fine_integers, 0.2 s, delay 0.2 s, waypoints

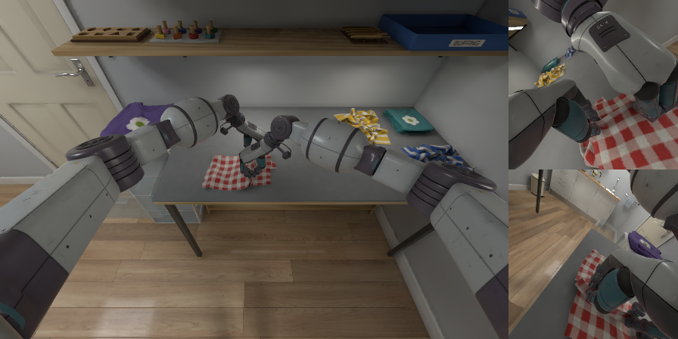R 702 8 852, 0 0 -100, 2 100 0, 0, tips 26 51 150, 31 70 152, 10 60 154. L 819 -7 853, -2 -1 -100, 1 100 -1, 0, tips 22 -44 154, 31 -63 155, 6 -63 152. Base. Head 0 49. Camera 161 0 1494, 66 0 -75, 0 -100 0
70223,781,85236,-369,-31385,-37,0,2616,5138,14959,3058,7039,15179,968,6008,15444,81894,-704,85327,-123,-31239,92,0,2154,-4413,15390,3068,-6286,15505,622,-6258,15239,0,0,0,-7,8515

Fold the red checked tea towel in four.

70223,1181,85036,-470,-31404,40,1276,2188,3466,15253,2947,8554,15380,562,7960,15503,81894,-304,84927,-129,-31240,91,561,2157,-3728,15183,2974,-8103,15610,597,-7864,15340,3,28,5,-30,8515
